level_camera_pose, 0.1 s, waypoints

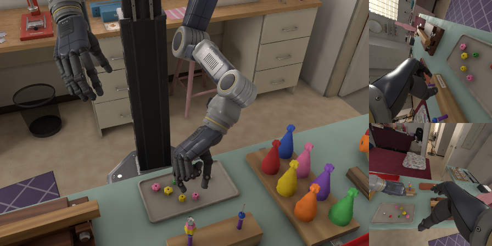R -174 355 569, 40 91 -11, 0 -12 -99, 96, tips 15 -12 123, 21 106 124, 4 106 125, -13 107 122, -28 104 102. L 23 562 452, 9 86 -49, 97 3 25, 20, tips 15 -22 125, 15 -71 126, 6 -44 74, -10 -40 66, -21 -39 60. Base. Camera 684, 0 64 77, 100 0 0
R456589392540591489500488401096t500500500i500500500m500500500r500500500l500500500 L506641363509586451597503525020t500500500i500500500m500500500r500500500l500500500 B500500500

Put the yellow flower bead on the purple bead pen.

L496648373507591460597503525024t500502500i500497500 B499500500
